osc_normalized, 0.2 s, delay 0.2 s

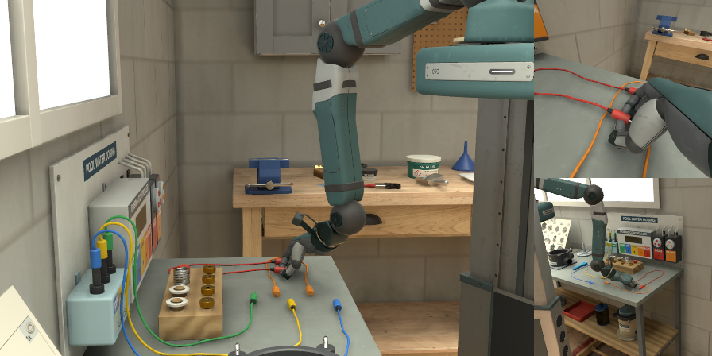R 182 -458 -4, 51 -26 -82, -45 -90 0, 6, tips 18 30 106, 18 59 107, 6 43 74. Base. Camera 929 741 463, -50 -85 -17, -86 51 0

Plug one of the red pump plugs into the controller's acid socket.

[0.000, 0.000, 0.000, 0.006, 0.014, 0.012, 1.00, 0.004, 0.009, -0.004, 0.004, -0.016, -0.007, 0.000, 0.002, -0.012, 0.000, 0.000, 0.000]
